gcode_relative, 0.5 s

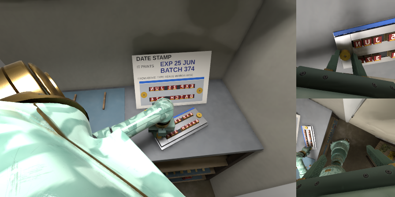R 425 -243 568, 3 0 -100, -1 -100 0, 110. L 333 238 47, 0 0 -100, 74 -67 0, 33. Base. Head 46 51. Camera 79 55 700, 44 45 -77, 72 -70 0

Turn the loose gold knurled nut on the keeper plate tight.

T2 G91 G1 X-0.3 Y-0.2 Z0.6 A0.2 B0.2 C45.9 S33.0
